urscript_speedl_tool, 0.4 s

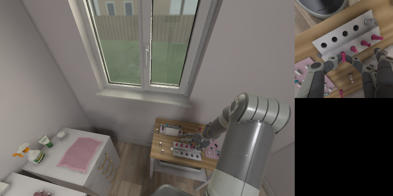R 385 826 402, -14 98 12, -75 -19 64, 7, tips 0 -17 175, 30 98 175, 0 13 178, -30 95 176. Base. Camera 892, 0 62 79, 100 0 0

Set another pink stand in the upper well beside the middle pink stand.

speedl(in_tool([-0.001, -0.001, 0.019, 0.16, 0.00, 0.00]), a=5)
rq_move(255)
set_thumb([0.000, 0.000, 0.000])
set_index([0.000, 0.000, 0.000])
set_middle([0.000, 0.000, 0.000])
set_ring([0.000, 0.000, 0.000])
set_base([0.000, 0.000, 0.000])
